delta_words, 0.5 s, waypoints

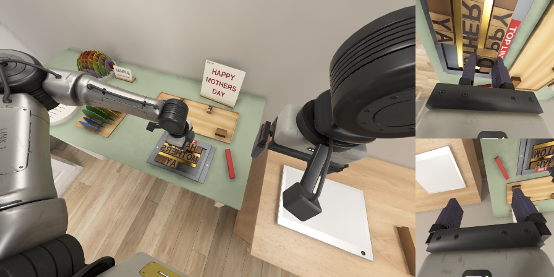R 146 248 94, 0 100 0, -93 0 36, 94. L -95 490 242, 0 100 1, 34 -1 94, 31. Camera 567, 0 88 47, 100 0 0

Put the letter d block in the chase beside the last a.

R right 0 L left 6 down 17 near 79 cw 1 close 6
